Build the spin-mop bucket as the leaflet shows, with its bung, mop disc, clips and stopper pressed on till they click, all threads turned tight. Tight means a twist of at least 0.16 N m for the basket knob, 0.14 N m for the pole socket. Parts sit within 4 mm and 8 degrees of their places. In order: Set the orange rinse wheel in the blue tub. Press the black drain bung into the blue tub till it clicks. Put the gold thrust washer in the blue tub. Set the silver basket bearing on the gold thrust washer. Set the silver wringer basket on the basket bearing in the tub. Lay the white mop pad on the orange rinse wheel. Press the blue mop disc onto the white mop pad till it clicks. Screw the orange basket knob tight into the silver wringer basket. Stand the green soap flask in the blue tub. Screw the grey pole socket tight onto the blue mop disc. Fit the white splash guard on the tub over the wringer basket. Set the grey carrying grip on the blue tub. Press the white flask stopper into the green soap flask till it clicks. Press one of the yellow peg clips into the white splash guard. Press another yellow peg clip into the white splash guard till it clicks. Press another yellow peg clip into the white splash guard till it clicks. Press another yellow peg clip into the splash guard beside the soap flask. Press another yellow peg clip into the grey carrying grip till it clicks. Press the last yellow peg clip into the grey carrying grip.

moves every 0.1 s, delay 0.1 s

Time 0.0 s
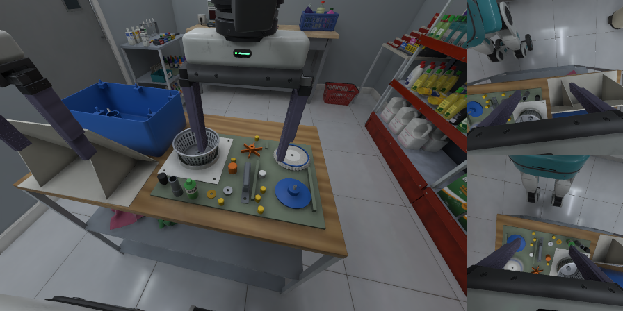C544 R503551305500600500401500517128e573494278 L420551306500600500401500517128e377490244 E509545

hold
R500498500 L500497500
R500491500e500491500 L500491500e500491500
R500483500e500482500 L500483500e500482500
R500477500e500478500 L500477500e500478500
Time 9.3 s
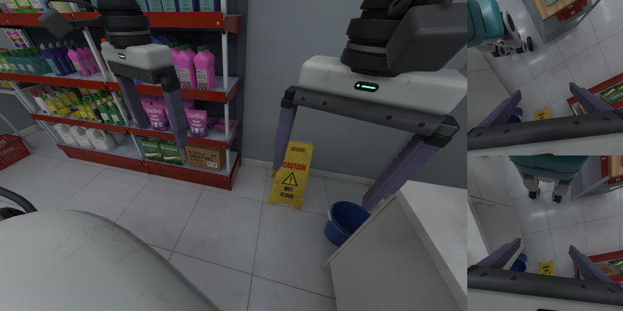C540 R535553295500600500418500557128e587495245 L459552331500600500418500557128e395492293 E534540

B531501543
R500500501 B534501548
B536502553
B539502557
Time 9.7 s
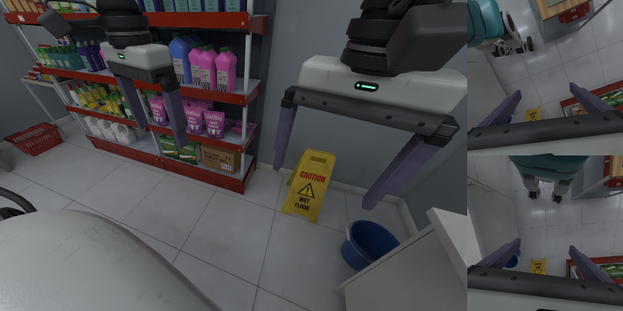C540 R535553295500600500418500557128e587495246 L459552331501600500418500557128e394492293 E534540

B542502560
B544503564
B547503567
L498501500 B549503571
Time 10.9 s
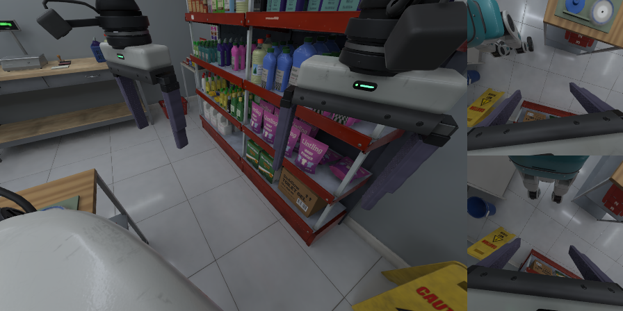C540 R535553295500600500418500557128e586495242 L459552331501600500418500557128e394493293 E534540

B558504584
B557505584
B557505583
B556504581
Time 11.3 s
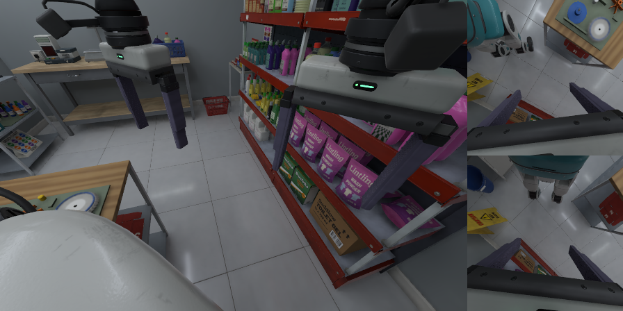C540 R535553295500600500418500557128e586495242 L459553331501600500418500557128e394493293 E534540

B556504580
B554504579
B553504577
B551503574
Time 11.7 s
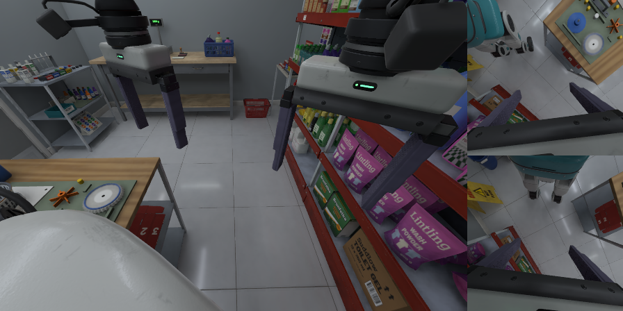C540 R535553295500600500418500557128e587495247 L459553331501600500418500557128e394493292 E534540

B550503571
B547503568
L500500500 B545503565
B543503562
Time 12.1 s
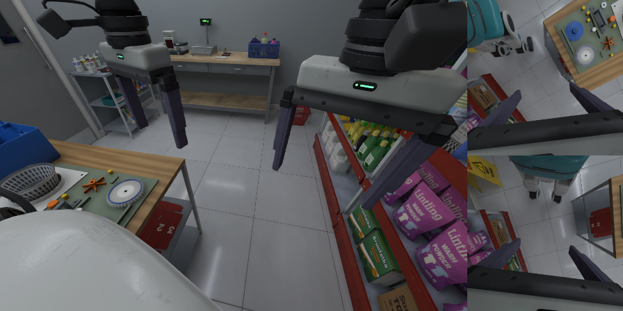C540 R535553295500600500418500557128e586495242 L459553331501600500418500557128e394492293 E534540

B540502558
B537502554
B534501550
L500500500 B531501545
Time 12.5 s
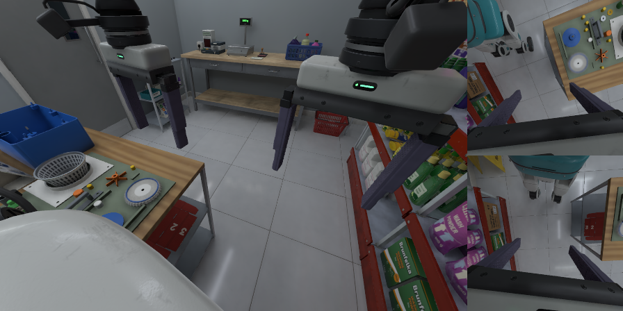C540 R535553295500600500418500557128e587495245 L459553331501600500418500557128e394492292 E534540

B528501540
B525501535
B521501530
R501500499 B517500525
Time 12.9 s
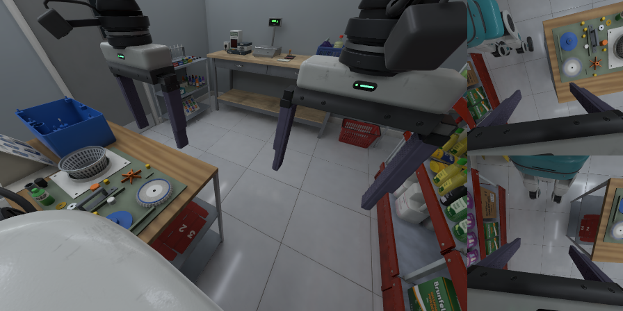C540 R535553295500600500418500557128e587495244 L459553331501600500418500557128e394492293 E534540

B513500520
B510500515
L501500500 B507500509
hold
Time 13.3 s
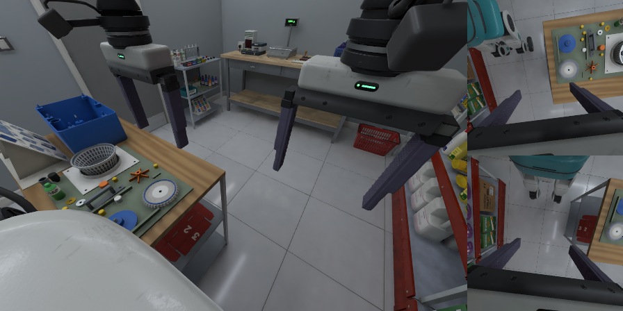C540 R535553295500600500418500557128e587495242 L459553331501600500418500557128e395492293 E534540

B504500501
B509500500
B517500500
B526500500
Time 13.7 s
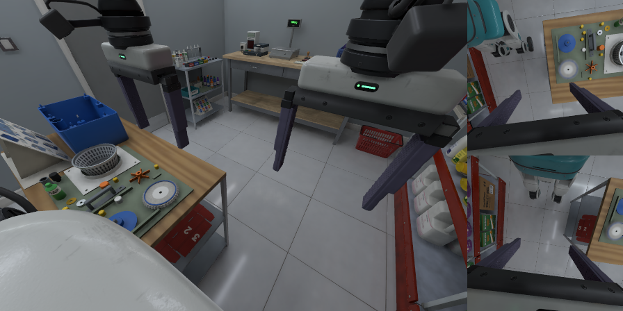C540 R535553295500600500417500557128e588495243 L460552332501600500418500557128e396492295 E534540

B533500500
B539500500
B545500500
B551500500
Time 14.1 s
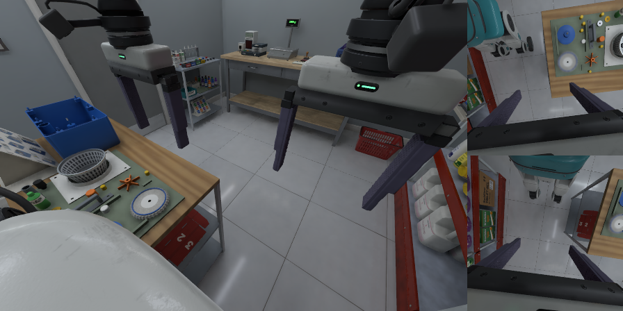C540 R535553295500600500418500557128e589495244 L460553332501600500418500557128e397492296 E534540

B556500499
B560500499
B563500500
B566500500
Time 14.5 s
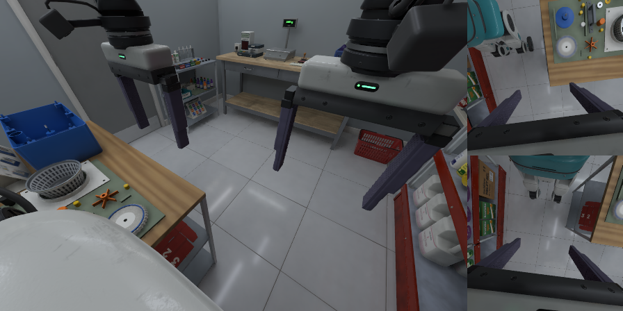C540 R535553295500600500418500557128e589495245 L460553331501600500418500557128e397492296 E534540

B568500500
B570500500
L500500500 B570500499
B569500499
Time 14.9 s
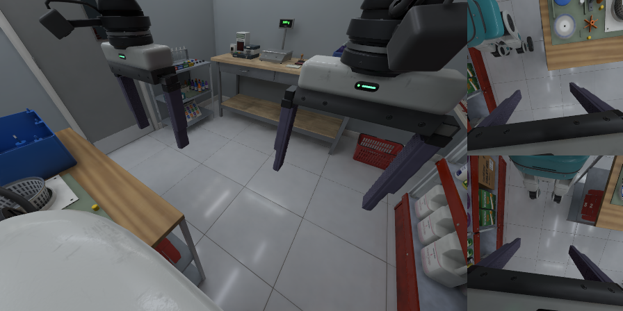C540 R535553295500600500418500557128e589495245 L460553331500600500418500557128e397492296 E534540

B568500500
B566500500
B563500500
B559500500
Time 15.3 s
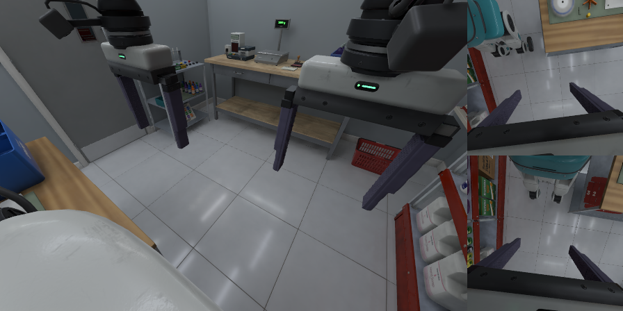C540 R535553295500600500418500557128e589495244 L460553331500600500418500557128e397492296 E534540

B554500500
B549500499
B544500499
B538500500
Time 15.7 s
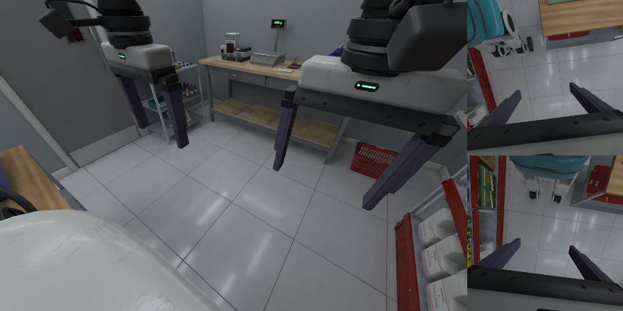C540 R535553295500600500418500557128e587495242 L460553331500600500418500557128e395492293 E534540

B531500500
B523500500
B516500500
B509500500
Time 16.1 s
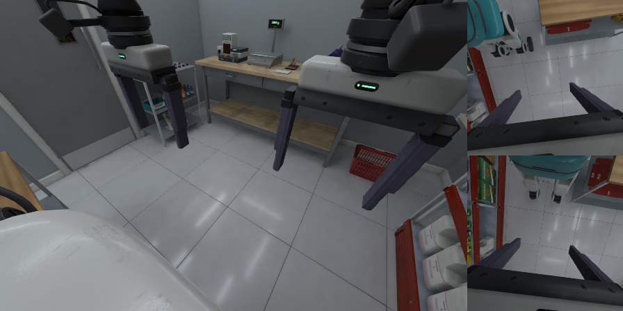C540 R535553295500600500418500557128e587495242 L459553331500600500418500557128e395492293 E534540

B504500501
B503500505
B508500512
B514500520
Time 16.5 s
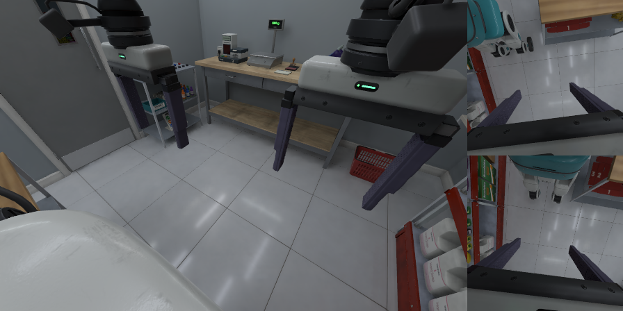C540 R535553295500600500417500557128e587495243 L460552331500600500418500557128e395492293 E534540

B519500526
L500501501 B523501532
L499500500 B527501538
R499500501 B531501545
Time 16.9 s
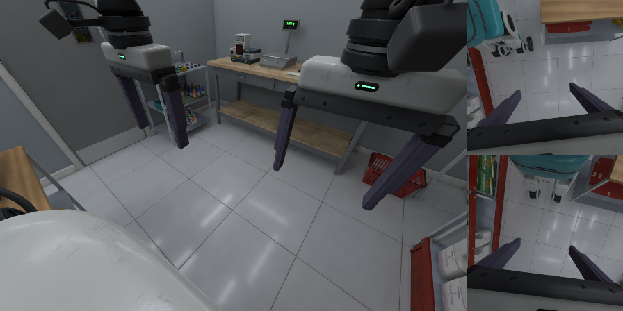C540 R535553295500600500418500557128e587495242 L459553331501600500418500557128e395492293 E534540

B535501550
B539502555
B543503560
L499500500 B546503565
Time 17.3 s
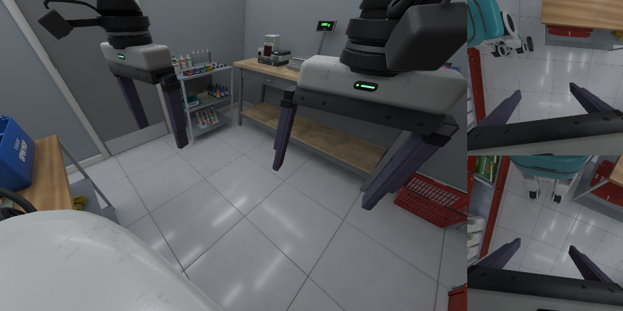C540 R535553295500600500418500557128e587495242 L459552331501600500418500557128e395492293 E534540

B548503568
B550503572
R499500500 B552504575
B554504578
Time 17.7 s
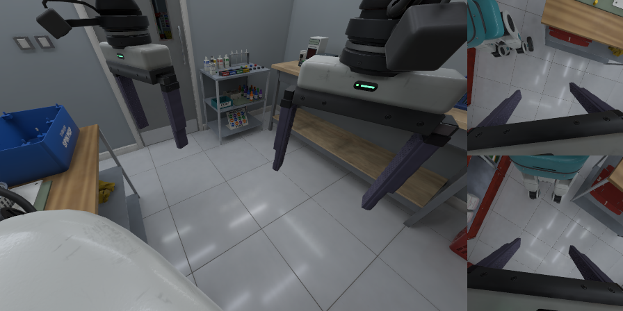C540 R535553295500600500418500557128e587495247 L459552331501600500418500557128e394492293 E534540

B556504580
B557504581
B557504582
B558505582
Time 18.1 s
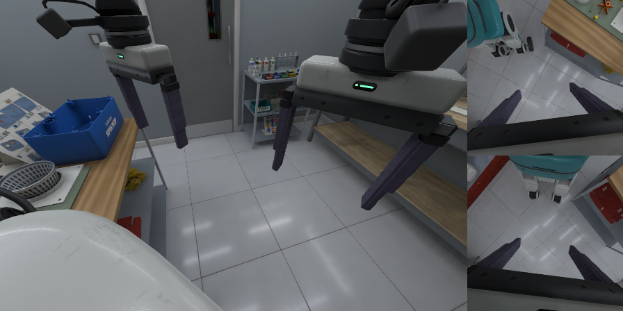C540 R534553295500600500418500557128e586495242 L459552331501600500418500557128e394492293 E534540

B558505582
B557504581
B555504580
B554504578
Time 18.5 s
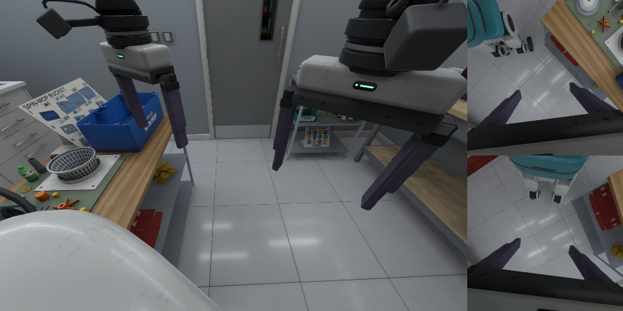C540 R535553295500600500418500557128e587495247 L459553331501600500418500557128e394492292 E534540

B553504575
B551503572
B548503569
B545503565
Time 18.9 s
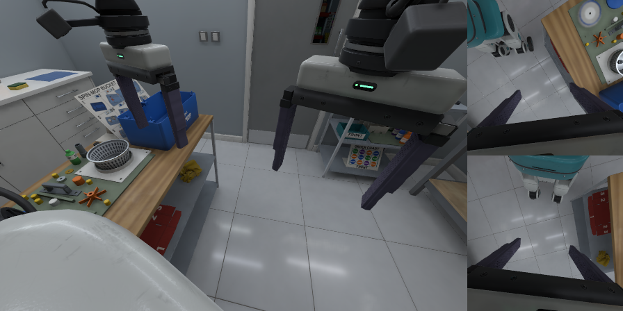C540 R535553295500600500418500557128e587495246 L459553331501600500418500557128e394492292 E534540

B543502561
R500500500 B539502556
B535502550
B531501545
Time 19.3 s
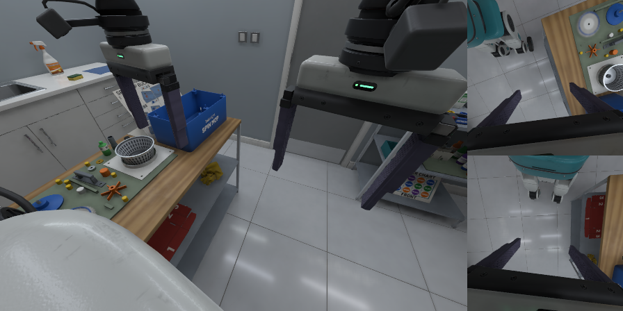C540 R535553295500600500418500557128e586495242 L459552331501600500418500557128e394492293 E534540

B528501539
L501500500 B523501533
B519500527
B514500520
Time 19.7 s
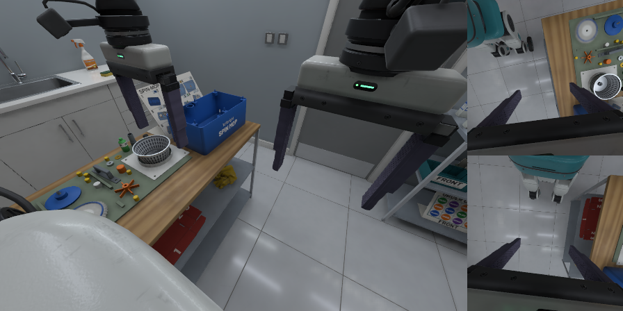C540 R535553295500600500418500557128e587495243 L459553331500600500418500557128e395492293 E534540

B509500513
R501500499 B504500506
hold
hold
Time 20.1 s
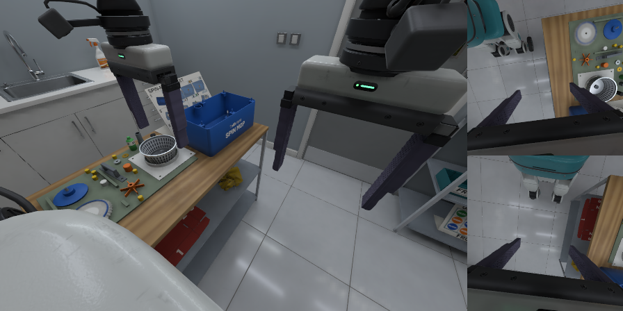C540 R535553295500600500418500557128e587495241 L459553331501600500418500557128e395492293 E534540

hold
hold
hold
L501500501
L502502503501501499500
